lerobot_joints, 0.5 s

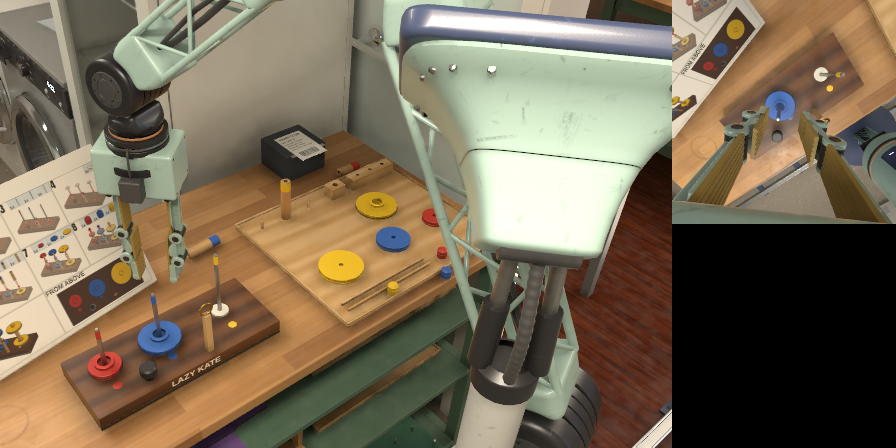R joints -22 19 112 0 48 66, 626 238 215, 1 0 -100, -70 -72 -1, 48. Torso joints 22. Base. Camera -236 603 1012, 59 -52 -62, -64 -77 4
{"j1.pos": -21.8, "j2.pos": 19.1, "j3.pos": 112.1, "j4.pos": -0.1, "j5.pos": 48.3, "j6.pos": 66.1, "grip.pos": 27, "t1.pos": 21.6, "forward.pos": 0.0, "left.pos": 0.0, "turn_left.pos": 0.0}

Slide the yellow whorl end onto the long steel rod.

{"j1.pos": -11.1, "j2.pos": 16.9, "j3.pos": 111.8, "j4.pos": -0.2, "j5.pos": 51.4, "j6.pos": 55.5, "grip.pos": 27, "t1.pos": 21.5, "forward.pos": 0.0, "left.pos": 0.0, "turn_left.pos": 0.0}
